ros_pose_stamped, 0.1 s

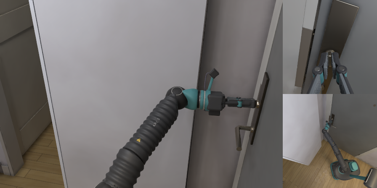R 142 -782 1064, -69 -72 4, -68 67 31, 7. Camera -330 -73 1557, 73 -46 -51, -53 -85 0
pose: {position: {x: 0.1420, y: -0.7822, z: 1.0643}, orientation: {x: 0.367, y: -0.585, z: 0.175, w: 0.701}}
gripper: {position: 0.0068}

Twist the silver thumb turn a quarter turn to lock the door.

pose: {position: {x: 0.1421, y: -0.7826, z: 1.0629}, orientation: {x: 0.307, y: -0.617, z: 0.244, w: 0.682}}
gripper: {position: 0.0000}
